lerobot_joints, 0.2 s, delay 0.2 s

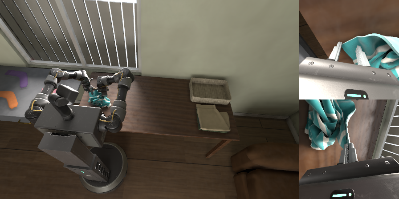R joints 101 7 -115 110 -57 -29 77, 543 -16 155, 49 21 -85, 78 32 53, 3. L joints 89 12 -127 69 -54 12 -54, 601 183 15, 0 0 -100, -44 -90 0, 42. Torso joints 724. Base. Camera -369 -508 1408, 57 3 -82, 10 -99 4
{"right_j1.pos": 101.1, "right_j2.pos": 7.1, "right_j3.pos": -115.5, "right_j4.pos": 110.1, "right_j5.pos": -56.7, "right_j6.pos": -29.1, "right_j7.pos": 77.3, "right_grip.pos": 2, "left_j1.pos": 89.2, "left_j2.pos": 11.6, "left_j3.pos": -127.4, "left_j4.pos": 68.8, "left_j5.pos": -54.1, "left_j6.pos": 12.0, "left_j7.pos": -54.5, "left_grip.pos": 38, "t1.pos": 724.1, "forward.pos": 0.0, "left.pos": 0.0, "turn_left.pos": 0.0}

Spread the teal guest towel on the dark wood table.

{"right_j1.pos": 101.1, "right_j2.pos": 7.1, "right_j3.pos": -115.4, "right_j4.pos": 109.9, "right_j5.pos": -56.7, "right_j6.pos": -28.8, "right_j7.pos": 77.2, "right_grip.pos": 0, "left_j1.pos": 88.9, "left_j2.pos": 11.5, "left_j3.pos": -127.3, "left_j4.pos": 69.1, "left_j5.pos": -53.9, "left_j6.pos": 11.3, "left_j7.pos": -54.1, "left_grip.pos": 28, "t1.pos": 723.8, "forward.pos": 0.0, "left.pos": 0.0, "turn_left.pos": 0.0}
